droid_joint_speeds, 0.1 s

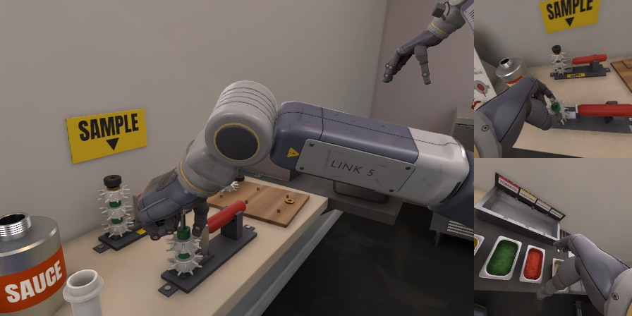R joints -62 89 51 102 -74 -99 -32, 485 -94 1098, 0 0 -100, 100 0 0, 96, tips 15 -12 123, 21 106 124, 4 106 125, -13 107 122, -28 104 102. L joints 87 65 -52 54 70 -67 -1, 436 681 888, 23 -30 -93, -77 -64 2, 17, tips 15 -25 124, 15 -69 125, 7 -44 71, -10 -41 62, -22 -40 56. Torso joints 520. Base. Camera 60 867 1133, 75 -58 -30, -61 -79 2

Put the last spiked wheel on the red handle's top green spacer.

[0.00, 0.00, 0.00, 0.00, 0.00, 0.00, 0.00, 0.00, 0.000, 0.000, 0.000, 0.000, 0.000, 0.000, 0.000, 0.000, 0.000, 0.000, 0.000, 0.000, 0.000, 0.000, 0.000, -0.06, 0.22, 0.09, 0.15, 0.00, -0.25, 0.24, 0.76, -0.001, 0.039, 0.000, 0.001, -0.041, 0.000, 0.000, 0.000, 0.000, 0.000, 0.002, 0.012, -0.003, -0.002, 0.009, 0.000, 0.000, 0.000, 0.00]
